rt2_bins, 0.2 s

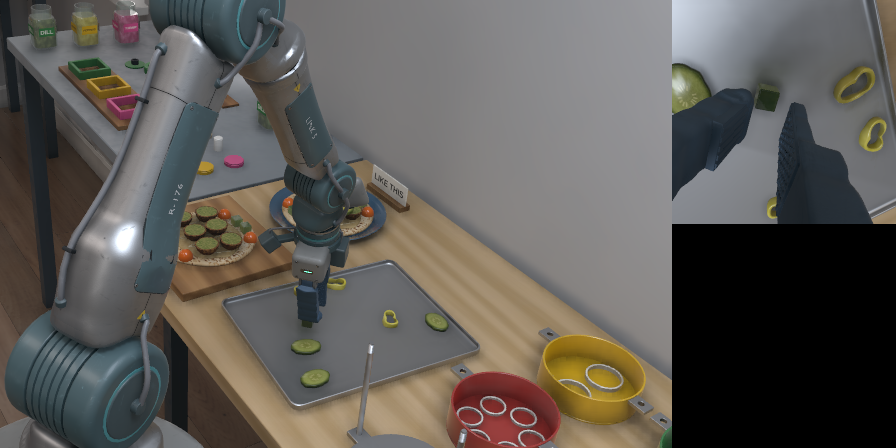R 511 74 47, 19 9 -98, 88 42 21, 23. Base. Camera -392 -594 868, 70 50 -52, 62 -78 9

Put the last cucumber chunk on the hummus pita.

0 128 128 126 128 128 128 190 128 128 128
